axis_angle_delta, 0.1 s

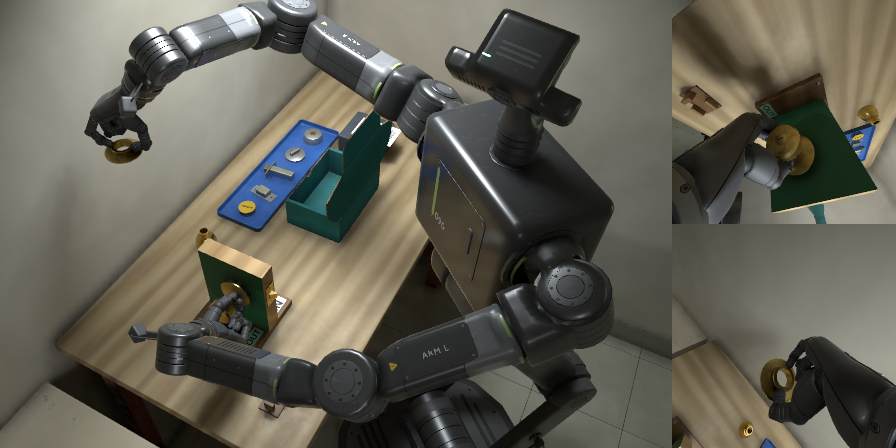R 552 -378 1190, 0 0 -100, 87 -49 0, 22, tips 17 21 107, 17 71 107, 7 45 63, -10 43 56, -22 41 51. L 429 -166 937, -61 -79 -6, 8 -14 99, 6, tips 16 -38 120, 25 -69 123, 6 -50 120, -10 -43 56, -22 -42 51. Base. Camera 483 574 1939, -23 -64 -74, -94 34 0

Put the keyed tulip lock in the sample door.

right position: 0.0 0.0 0.0; gripper: 0.7; thumb: 0.0 0.4 -0.1; index: 0.1 -0.5 -0.2; middle: 0.0 0.0 0.0; ring: 0.0 -0.1 0.0; little: 0.1 0.0 0.0
left position: -0.2 -0.1 0.0; rotation: -0.81 0.54 0.23 0.1; gripper: 0.0; thumb: 1.2 -3.6 -2.1; index: -0.5 3.4 -1.4; middle: -0.1 1.0 -0.8; ring: 0.0 0.1 0.0; little: 0.1 0.0 0.0
base: 0.0 0.0 0.0
